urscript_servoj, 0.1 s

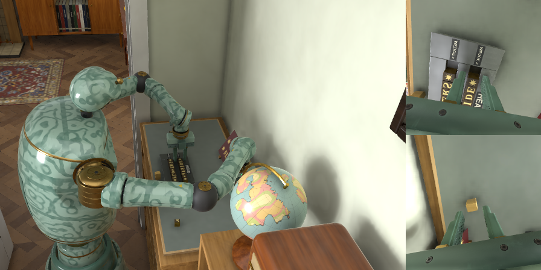R joints 95 24 -86 71 -131 110 96, 599 -153 914, 0 0 -100, -100 -9 0, 35. L joints 97 35 -96 110 117 -101 9, 456 130 890, -1 0 -100, 99 -12 -1, 29. Torso joints 272. Base. Camera 58 -1117 1941, 30 76 -58, 94 -33 5
servoj([1.6554, 0.4220, -1.4971, 1.2408, -2.2807, 1.9143, 1.6762]) # right
rq_move(174) # right
servoj([1.6971, 0.6196, -1.6726, 1.9194, 2.0349, -1.7576, 0.1571]) # left
rq_move(188) # left
set_torso([0.272])
set_base([0.000, 0.000, 0.0000])

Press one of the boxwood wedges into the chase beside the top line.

servoj([1.6556, 0.4226, -1.4970, 1.2418, -2.2808, 1.9144, 1.6767]) # right
servoj([1.7195, 0.6237, -1.6693, 1.9260, 2.0626, -1.7697, 0.1625]) # left
set_base([0.000, 0.000, -0.0005])
